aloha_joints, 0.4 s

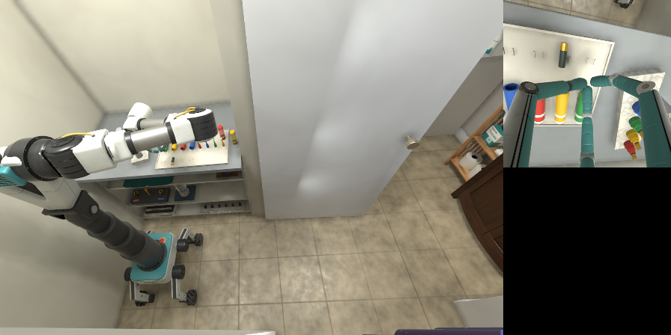R joints 76 72 -103 143 59 -66 5, 395 -208 119, 15 18 -97, 30 93 22, 4, tips 0 -7 200, 10 6 199, -6 4 200. Torso joints 478. Base. Camera -407 -776 998, 59 6 -81, -2 -100 -9
[1.324, 1.263, -1.802, 2.496, 1.033, -1.149, 0.079, 0.02, 0.000, -0.007, 0.200, 0.010, 0.006, 0.199, -0.006, 0.004, 0.200, 0.478, 0.000, 0.000, 0.000]

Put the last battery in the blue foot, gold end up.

[1.196, 1.179, -1.973, 2.470, 0.621, -1.245, -0.039, 0.02, 0.000, -0.007, 0.200, 0.010, 0.006, 0.199, -0.005, 0.003, 0.199, 0.478, 0.000, 0.000, 0.000]
